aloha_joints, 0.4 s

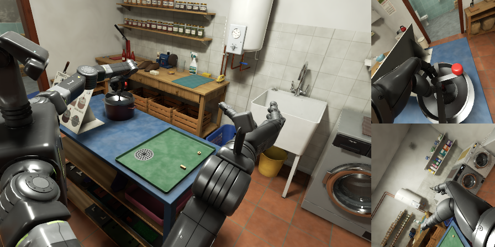R joints 53 68 -6 103 -80 42 -96, 490 -332 1398, 35 92 15, 93 -36 1, 96, tips 15 -12 123, 21 106 124, 4 106 125, -13 107 122, -28 104 102. L joints 107 56 -120 31 67 -96 115, 410 758 1050, 6 19 -98, 78 -62 -7, 23, tips 14 -27 125, 24 -64 126, 6 -66 125, -10 -43 56, -22 -42 51. Torso joints 312. Base. Camera 149 -656 1591, 43 76 -48, 89 -45 8
[1.861, 0.983, -2.093, 0.543, 1.172, -1.676, 2.016, 0.24, 0.014, -0.027, 0.125, 0.024, -0.064, 0.126, 0.006, -0.066, 0.125, -0.010, -0.043, 0.056, -0.022, -0.042, 0.051, 0.919, 1.193, -0.105, 1.789, -1.403, 0.733, -1.668, 1.00, 0.015, -0.012, 0.123, 0.021, 0.106, 0.124, 0.004, 0.106, 0.125, -0.013, 0.107, 0.122, -0.028, 0.104, 0.102, 0.312, 0.000, 0.000, 0.000]

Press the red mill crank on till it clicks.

[1.862, 0.983, -2.093, 0.544, 1.172, -1.677, 2.016, 0.71, 0.015, -0.004, 0.124, 0.024, -0.090, 0.126, 0.007, -0.091, 0.125, -0.010, -0.041, 0.062, -0.021, -0.038, 0.057, 0.919, 1.193, -0.105, 1.789, -1.403, 0.733, -1.668, 1.00, 0.015, -0.012, 0.123, 0.021, 0.106, 0.124, 0.004, 0.106, 0.125, -0.013, 0.107, 0.122, -0.028, 0.104, 0.102, 0.312, 0.000, 0.000, 0.000]
